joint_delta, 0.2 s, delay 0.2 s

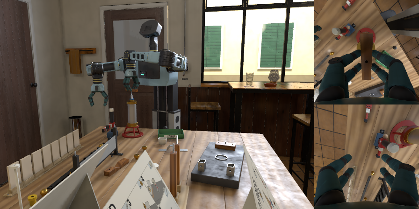R joints 81 39 -83 99 -97 92 112, 480 -139 234, 0 0 -100, -61 79 0, 66, tips 19 -41 131, 19 41 131, -19 41 131, -19 -41 131. L joints 97 20 -84 120 -80 94 -97, 308 -3 321, -1 -1 -100, -95 31 0, 18, tips 18 17 131, 19 -18 130, -19 -17 131, -19 17 131. Torso joints 791. Base. Camera 1535 1078 514, -80 -57 -18, -58 82 -1

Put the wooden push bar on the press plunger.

R500499500497500500498501i500500500m500500500r500500500 L497498497497496498499485t500486494i500523490m500523490r500478490 B500500500
